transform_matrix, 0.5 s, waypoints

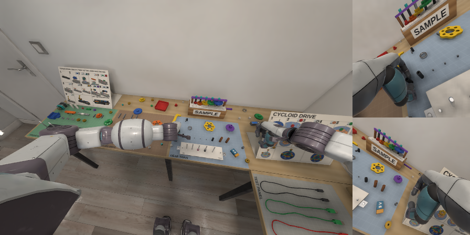R 502 -381 149, 0 0 -100, 100 0 0, 10, tips 24 37 133, 26 80 135, 9 54 93. L 554 73 -1, 0 0 -100, -100 -2 0, 8, tips 24 -38 133, 26 -79 135, 9 -54 93. Base. Head 9 50. Camera 123 12 711, 64 10 -76, 15 -99 0
right matrix: -0.003 1.000 -0.002 0.502 1.000 0.003 0.000 -0.381 0.000 -0.002 -1.000 0.149; gripper: 0.010; thumb: 0.024 0.037 0.133; index: 0.026 0.080 0.135; middle: 0.009 0.054 0.093
left matrix: 0.019 -1.000 0.004 0.554 -1.000 -0.019 -0.003 0.073 0.003 -0.004 -1.000 -0.001; gripper: 0.008; thumb: 0.024 -0.038 0.133; index: 0.026 -0.079 0.135; middle: 0.009 -0.054 0.093
base: 0.000 0.000 0.000
head: 0.149 0.869

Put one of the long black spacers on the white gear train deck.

right middle: 0.009 0.055 0.092
left matrix: 0.018 -1.000 0.000 0.553 -1.000 -0.018 0.001 0.074 -0.001 0.000 -1.000 -0.001; gripper: 0.004; index: 0.027 -0.070 0.135
